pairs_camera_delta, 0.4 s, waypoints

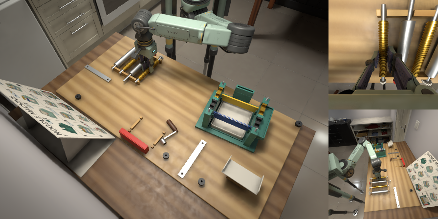R -75 -201 1033, 4 55 83, -80 -48 35, 21. Base. Camera 795, -3 -55 -83

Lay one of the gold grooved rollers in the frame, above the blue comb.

position x=+27 y=-6 z=-61 rotation rx=+0.3 ry=+3.7 rz=+5.8 grip=-21 | base forward=+0 left=+0 turn_left=+0.0
